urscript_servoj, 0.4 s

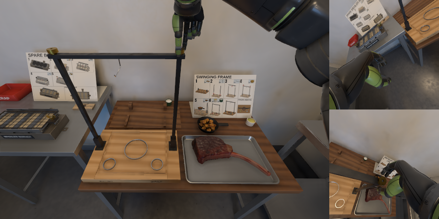R joints 119 12 -81 68 76 -101 66, 559 -46 1299, 0 0 -100, 97 -25 0, 40, tips 15 19 124, 24 74 125, 6 75 125, -10 40 66, -21 39 59. L joints 90 138 -89 114 104 -57 -23, 180 580 1024, -2 -2 -100, -100 -9 2, 42, tips 15 -18 124, 24 -75 125, 7 -76 125, -10 -40 66, -22 -39 60. Torso joints 458. Base. Head 0 41. Camera 106 3 1436, 76 0 -65, 0 -100 0
servoj([2.0767, 0.2114, -1.4186, 1.1821, 1.3229, -1.7577, 1.1484]) # right
rq_move(148) # right
set_thumb([0.015, 0.019, 0.124]) # right
set_index([0.024, 0.074, 0.125]) # right
set_middle([0.006, 0.075, 0.125]) # right
set_ring([-0.010, 0.040, 0.066]) # right
set_little([-0.021, 0.039, 0.059]) # right
servoj([1.5697, 2.4066, -1.5511, 1.9828, 1.8206, -1.0001, -0.3981]) # left
rq_move(143) # left
set_thumb([0.015, -0.018, 0.124]) # left
set_index([0.024, -0.075, 0.125]) # left
set_middle([0.007, -0.076, 0.125]) # left
set_ring([-0.010, -0.040, 0.066]) # left
set_little([-0.022, -0.039, 0.060]) # left
set_torso([0.458])
set_base([0.000, 0.000, 0.0000])
set_head([-0.0010, 0.7079])

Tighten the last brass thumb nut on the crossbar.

servoj([2.0331, 0.2947, -1.3540, 1.2522, 1.3685, -1.6328, 0.8938]) # right
set_index([0.024, 0.075, 0.125]) # right
set_middle([0.007, 0.075, 0.125]) # right
servoj([1.5699, 2.4063, -1.5517, 1.9815, 1.8208, -1.0001, -0.3990]) # left
rq_move(142) # left
set_middle([0.006, -0.076, 0.125]) # left
set_little([-0.021, -0.039, 0.059]) # left
